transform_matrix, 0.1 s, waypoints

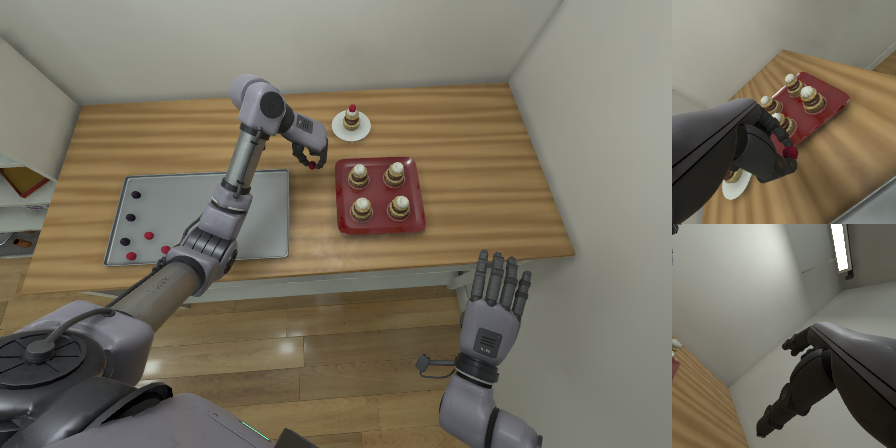R 416 -173 1003, 90 -3 -43, 42 30 86, 96, tips 15 -12 123, 26 105 124, 5 106 125, -16 106 122, -40 102 103. L 544 268 910, 0 -1 -100, -41 91 0, 6, tips 15 -31 125, 22 -60 126, 5 -44 69, -11 -41 61, -27 -38 55. Base. Camera 210 26 1524, 32 17 -93, 46 -89 0
right matrix: -0.104 0.422 0.900 0.416 0.954 0.298 -0.029 -0.173 -0.281 0.856 -0.434 1.003; gripper: 0.096; thumb: 0.015 -0.012 0.123; index: 0.026 0.105 0.124; middle: 0.005 0.106 0.125; ring: -0.016 0.106 0.122; little: -0.040 0.102 0.103
left matrix: -0.914 -0.405 -0.003 0.544 -0.405 0.914 -0.005 0.268 0.005 -0.003 -1.000 0.910; gripper: 0.006; thumb: 0.015 -0.031 0.125; index: 0.022 -0.060 0.126; middle: 0.005 -0.044 0.069; ring: -0.011 -0.041 0.061; little: -0.027 -0.038 0.055
base: 0.000 0.000 0.000

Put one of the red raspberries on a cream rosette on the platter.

right matrix: -0.104 0.427 0.898 0.416 0.955 0.294 -0.029 -0.173 -0.276 0.855 -0.439 1.003
left matrix: -0.898 -0.439 -0.002 0.586 -0.439 0.898 -0.005 0.197 0.004 -0.003 -1.000 0.910; gripper: 0.000; thumb: 0.016 -0.036 0.124; index: 0.021 -0.055 0.124; middle: 0.005 -0.044 0.070; ring: -0.011 -0.041 0.062; little: -0.027 -0.038 0.056
base: 0.000 0.000 -0.001
